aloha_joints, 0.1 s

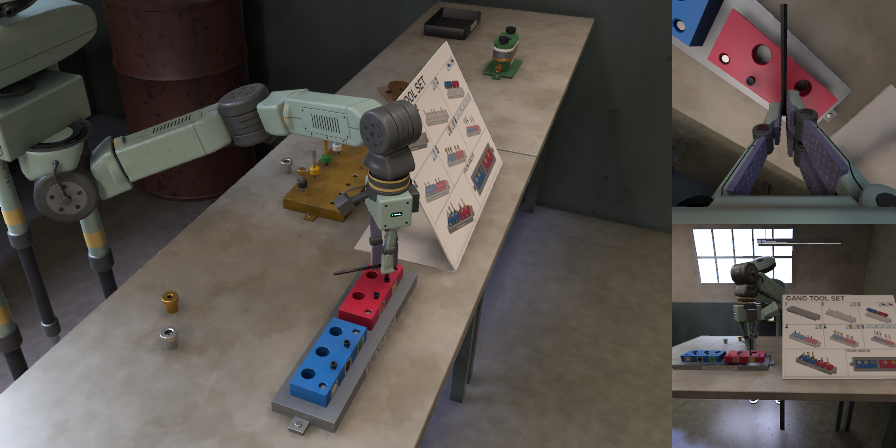R joints -42 105 81 68 79 104 114, 829 71 89, 0 -1 -100, -61 79 -1, 4. Torso joints 572. Base. Camera 1118 -765 767, -34 75 -56, 91 41 -1
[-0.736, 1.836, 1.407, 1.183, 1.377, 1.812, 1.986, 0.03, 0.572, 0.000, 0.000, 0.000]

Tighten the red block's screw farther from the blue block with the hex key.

[-0.738, 1.824, 1.396, 1.188, 1.390, 1.818, 2.313, 0.00, 0.572, 0.000, 0.000, 0.000]
